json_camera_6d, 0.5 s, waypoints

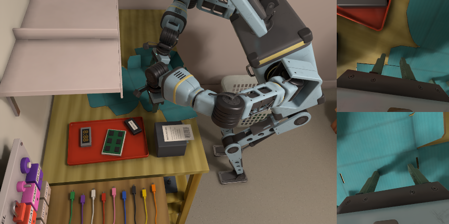R -70 -198 1403, -34 69 64, -34 -72 60, 80. L -68 -27 1241, -12 58 80, -33 -79 52, 40. Base. Camera 936, 9 -66 -74
{"right": {"position": [-0.070, -0.198, 1.403], "rotation": [-0.874, 0.013, -0.486, -0.344, -0.722, 0.600], "gripper": 0.080}, "left": {"position": [-0.068, -0.027, 1.241], "rotation": [-0.936, 0.201, -0.287, -0.330, -0.786, 0.523], "gripper": 0.040}, "base": [0.000, 0.000, 0.000]}

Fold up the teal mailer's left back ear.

{"right": {"position": [-0.071, -0.188, 1.412], "rotation": [-0.877, 0.021, -0.481, -0.346, -0.722, 0.600], "gripper": 0.080}, "left": {"position": [-0.073, -0.020, 1.252], "rotation": [-0.934, 0.203, -0.295, -0.336, -0.780, 0.528], "gripper": 0.040}, "base": [0.000, 0.000, 0.000]}
